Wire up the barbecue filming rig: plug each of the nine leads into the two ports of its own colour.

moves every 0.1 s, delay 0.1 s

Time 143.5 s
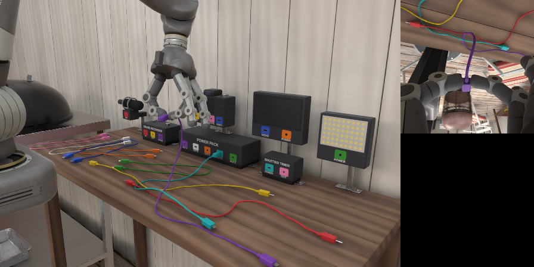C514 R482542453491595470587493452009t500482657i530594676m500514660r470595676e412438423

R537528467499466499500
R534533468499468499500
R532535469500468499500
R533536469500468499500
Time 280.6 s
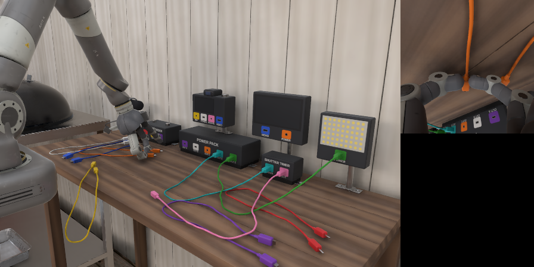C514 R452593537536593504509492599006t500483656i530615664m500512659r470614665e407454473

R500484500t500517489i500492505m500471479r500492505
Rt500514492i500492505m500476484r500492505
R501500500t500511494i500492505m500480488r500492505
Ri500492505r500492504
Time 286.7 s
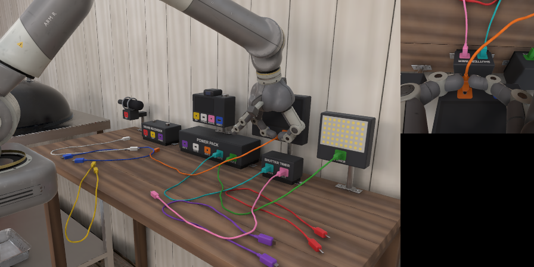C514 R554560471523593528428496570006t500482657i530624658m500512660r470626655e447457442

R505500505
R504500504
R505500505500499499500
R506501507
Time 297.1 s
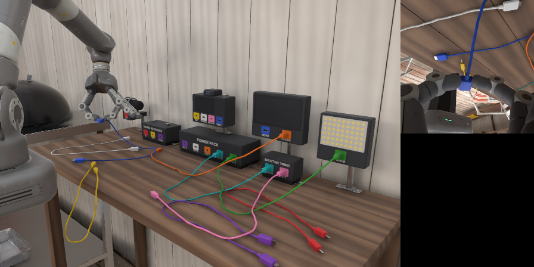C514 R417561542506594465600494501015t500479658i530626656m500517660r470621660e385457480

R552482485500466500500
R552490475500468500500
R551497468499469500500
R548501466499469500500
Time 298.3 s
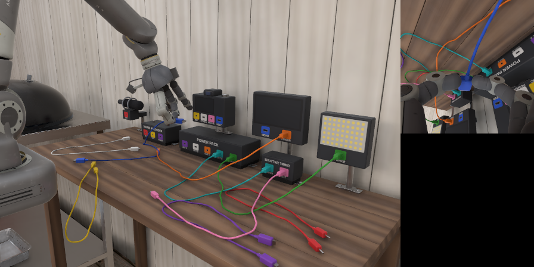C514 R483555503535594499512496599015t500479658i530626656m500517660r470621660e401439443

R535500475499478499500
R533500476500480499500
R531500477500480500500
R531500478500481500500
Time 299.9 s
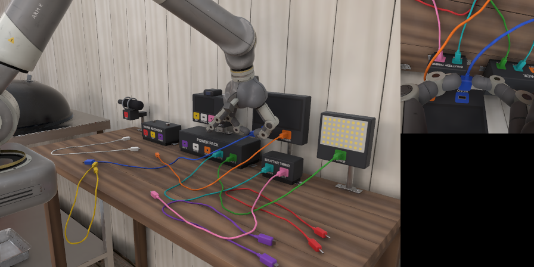C514 R537559478521594528421499562015t500479658i530626656m500517660r470621660e437450439

hold
hold
hold
hold
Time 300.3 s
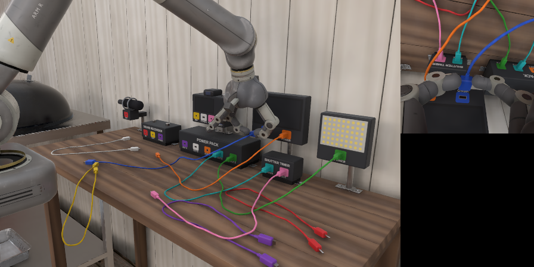C514 R537559478520594528421499562015t500479658i530626656m500517660r470621660e437450439

hold
hold
R506501507
R511501514
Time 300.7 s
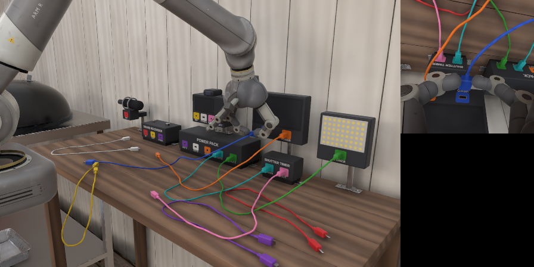C514 R537559478521594528421499562015t500479658i530626656m500517660r470621660e437450439

R511502513
R508500509500500499500
R505499506
R504499505
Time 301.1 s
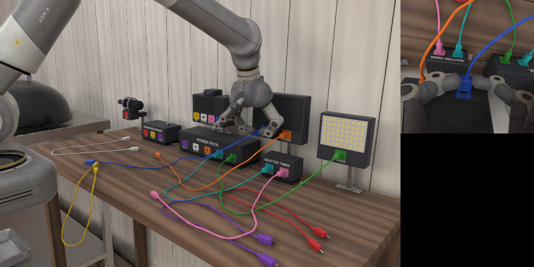C514 R542559483521594528421499562015t500479658i530626656m500517660r470621660e440453442

R504500504
R505500504500499500500
R505501505
R506502506
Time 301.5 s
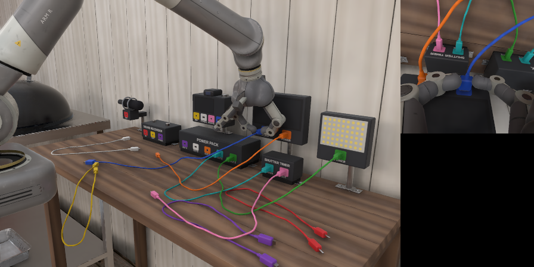C514 R543559485521594528421499561015t500479658i530626656m500517660r470621660e442454443

R506501507
R506501507500499500500
R505501506
hold
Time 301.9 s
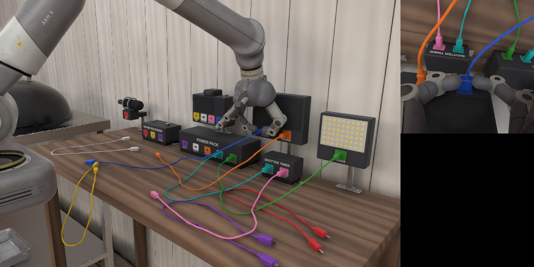C514 R544560486520594528421499561015t500479658i530626656m500518660r470621660e443455443

R503501503
R501500502
R501500501500500500500
hold
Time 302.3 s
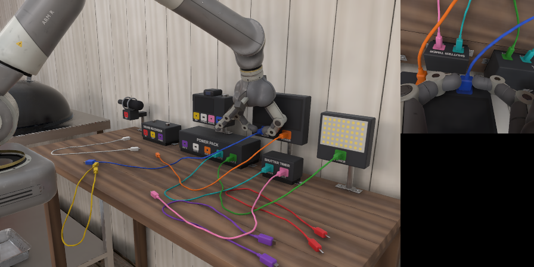C514 R544559486521594528421499561015t500479658i530626656m500518660r470621660e443455443

hold
R501500501t500507497m500489495r500503497
R500500500t500499500m500499500r500501500
R496498496t500498500m500501500
R490495492t500497500m500502500r500501499
R475488492r500499501
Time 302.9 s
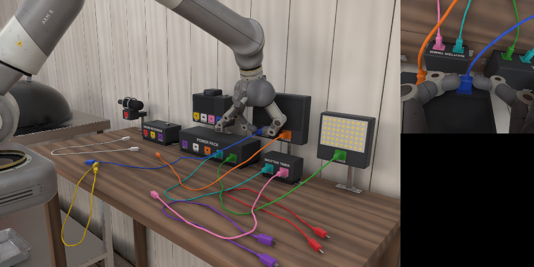C514 R544559485521594529421499561018t500477658i530626656m500518660r470620661e442454443

R462484497t500499500i500499500m500502500r500502499
R455494512i500499501r500503498
R454508527499498501500t500501500m500501500r500503497
R455516535499493501500i500502498
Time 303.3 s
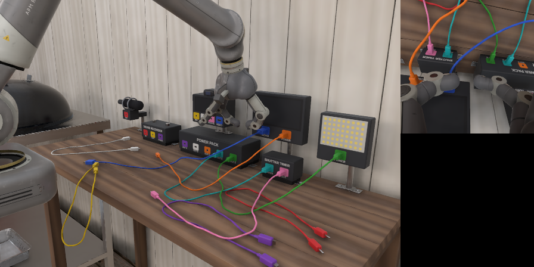C514 R529555485521593529421499561021t500476658i530623658m500520660r470622660e430447439

R456516536500489501500r500502498e487496507
R456515535501484502500e492498507
R457516535501481502500i500502498
R457517535501479502500
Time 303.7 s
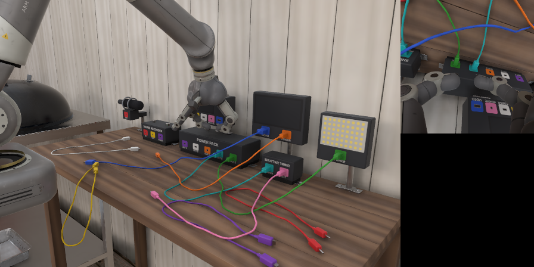C514 R509562501515594532412498547020t500477658i530623659m500521660r470624657e423444442

R456516535501478502500
R457515535501479502500
R457516535501479502500
R456517535501478502500e516508505
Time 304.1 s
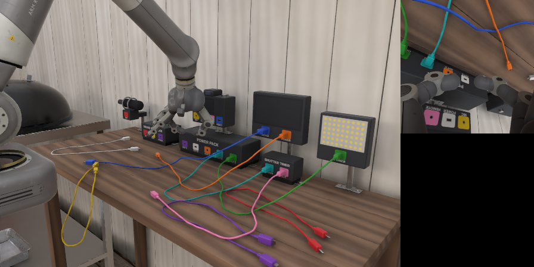C514 R489569517502594535401496516020t500477658i530623659m500521660r470624657e424446445

R456517535500478502500e524511501
R459518534500480502500e529515502
R461520532501481502500e532519504
R476522520501488502500e529518504
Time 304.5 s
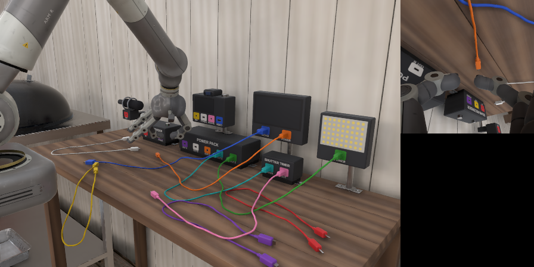C514 R469577533488594533402494483020t500477658i530623659m500521660r470624657e433451447

R491522507501496501500e522515503
R499514501e513509500
R500504500500500500500
hold
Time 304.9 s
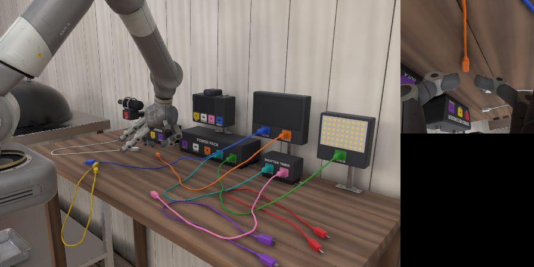C514 R463586539483593532404492472020t500477658i530623659m500521660r470624657e443457448

hold
R501508497499498500500e509506499
R502516494499496500500e516511498
R503519495499497500500e517512498
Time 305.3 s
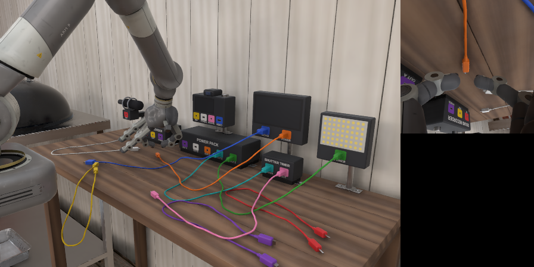C514 R463587538483593531405492471020t500477658i530623659m500521660r470624657e444458448

R501517498e515512499
R500513499e510509501
R499509499
R500505500
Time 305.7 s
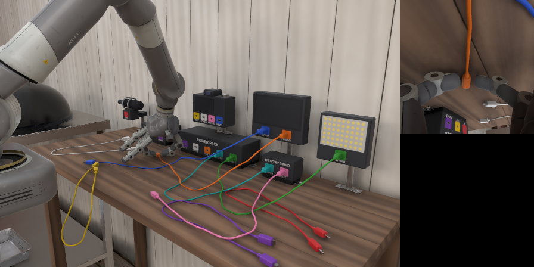C514 R463594537482594530406492468020t500477658i530623659m500521660r470624657e451463448

hold
hold
Rt500499501
Rt500503501i500502498m500496500
R498502499t500504501m500495500
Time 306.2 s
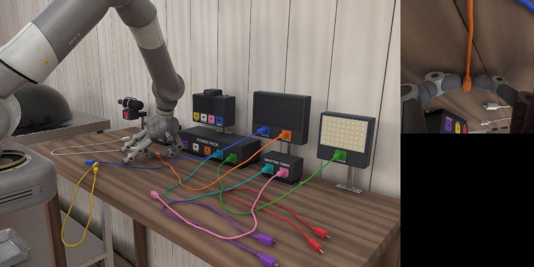C514 R464595537482594530406493468019t500478657i530623659m500521660r470624657e451463448

Rm500495500
R497501499t500503501m500495500
Rt500503501m500495500
Rt500498501m500498500
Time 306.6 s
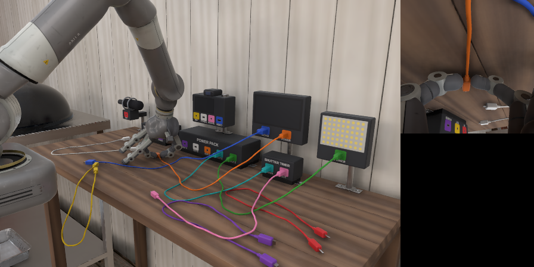C514 R463595537483594530406493468010t500482657i530622660m500515660r470624657e451463448

Rt500507495i500501499m500485491r500497503
R499502500t500517489i500498502m500472479r500493506
Rt500524483i500494505m500464469
Rt500521486i500492507m500468475r500492506
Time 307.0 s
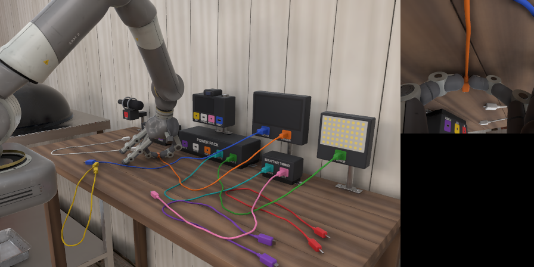C514 R463595537482594530406492468006t500483656i530620661m500512659r470620661e451463448

R500500500t500523484i500490507m500465471r500492506
R500496500i500491507r500492506
R501491500t500525483i500492506m500462469r500492505
R501482500r500492505
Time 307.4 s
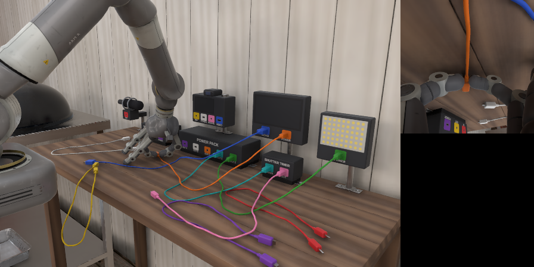C514 R463594537481594530406491468006t500483657i530612668m500513659r470611668e451463448

R500477500t500524484i500497502m500463471r500492505
R500483500t500521486i500496502m500467474r500492505
Rt500518489i500494504m500471479r500492505
Rt500515491i500494503m500475483r500491504
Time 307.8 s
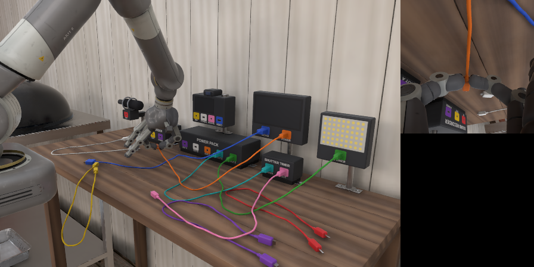C514 R463587536482594530406492468006t500484657i530606671m500513660r470601674e447459445

Rt500512493i500495503m500480487r500496502
Ri500509493r500511493
Ri500510494r500523485
Rr500524484
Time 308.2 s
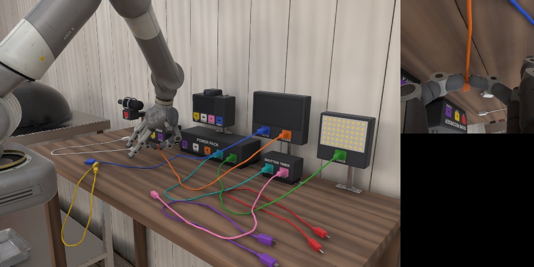C514 R463587537482594530406492468006t500483657i530602674m500512660r470602673e447459445

Ri500510493r500520485
Ri500511491
Ri500511492
Ri500510492
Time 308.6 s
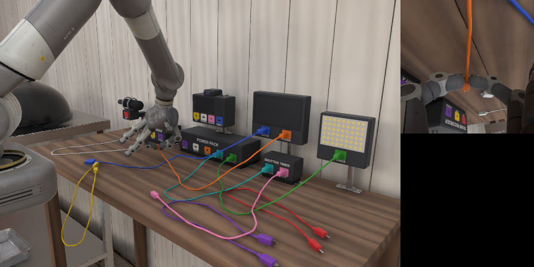C514 R463587537482594530406492468006t500483657i530612668m500512660r470625657e447459445

Ri500509492
hold
hold
R503489497500504500500
R507480492501509499500
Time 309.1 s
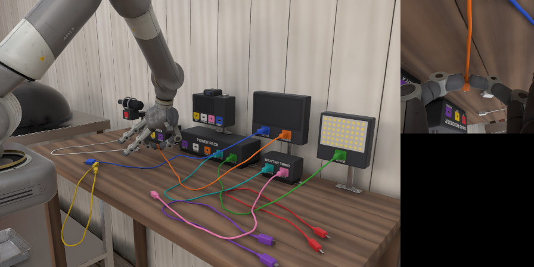C514 R463586536482594530405492469006t500483657i530616664m500512660r470626656e447459445

R515479483502520498500
R523485476502530498500
R526491474502534497500
R526496474501534496500
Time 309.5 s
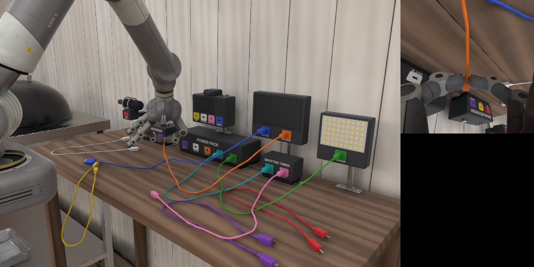C514 R471578528497593536400495504006t500483657i530616664m500512660r470626656e438451439

R525503475501533496500
R524509477500531497500
R526515483500528497500
R528521491499524497500
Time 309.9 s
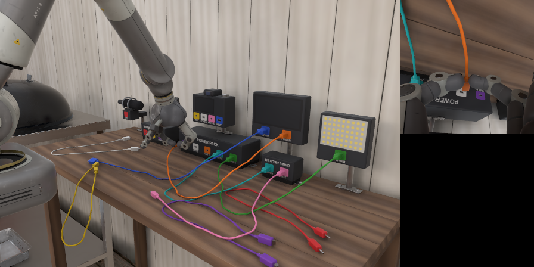C514 R483580518519592534414499551006t500483657i530616664m500512660r470626656e427446440

R526521499499518497500e502511531
R522513509499509498500
R515506512
hold
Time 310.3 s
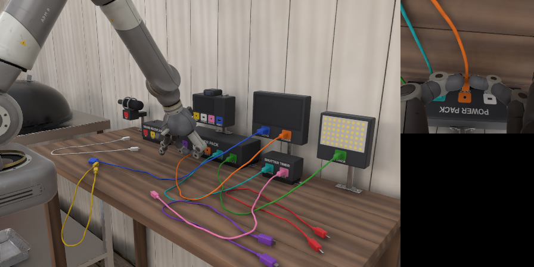C514 R494587519528592528428501569006t500483657i530616664m500512660r470626656e428450451

R501501502
hold
R500500500
R502500503499500499500
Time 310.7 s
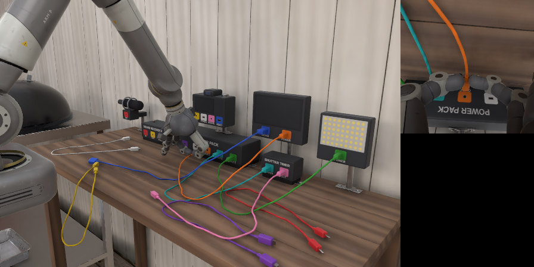C514 R495588520529592528427502569006t500483657i530616664m500512660r470626656e429451453

R508500509498500497500
R511501512498499497500
R510501510499500498500
R507500506
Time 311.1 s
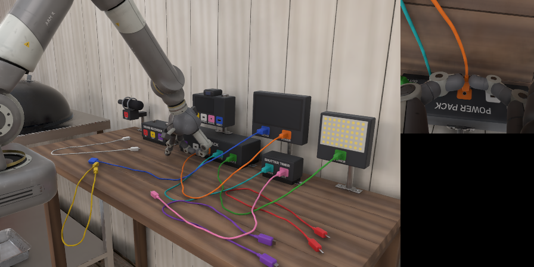C514 R498588523531591526427506568006t500483657i530616664m500512660r470626656e429452457

R505499505
R504500505
R505500505500499500500
R505500505
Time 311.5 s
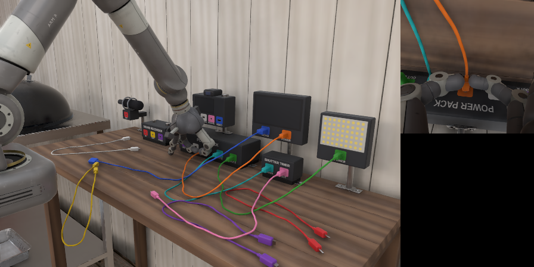C514 R501588525532591525427506568006t500483657i530616664m500512660r470626656e430454459

R506501506
R506501507
R507500508
R507500507500499500500
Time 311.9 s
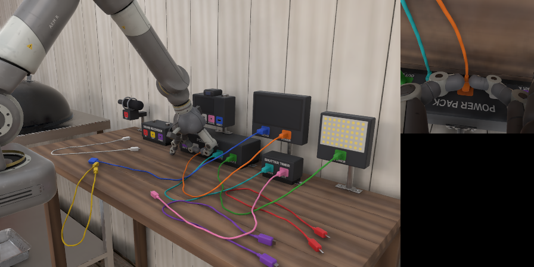C514 R502588527532591525427506568006t500483657i530616664m500513660r470626656e431455460

R506500506
R504501505
R502500502
R501500501
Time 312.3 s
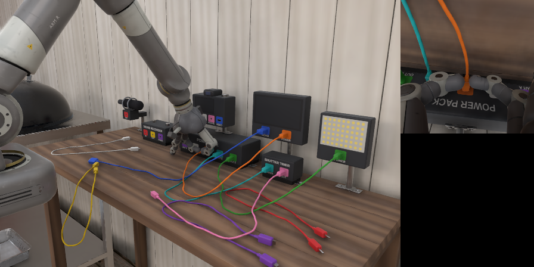C514 R502588527531591526426506567006t500483657i530616664m500513660r470626656e432455460

R501500501
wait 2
R501500501t500507497i500505496m500488494
R499499500t500501500i500501499m500498500
R496498496t500499500i500499500m500501500
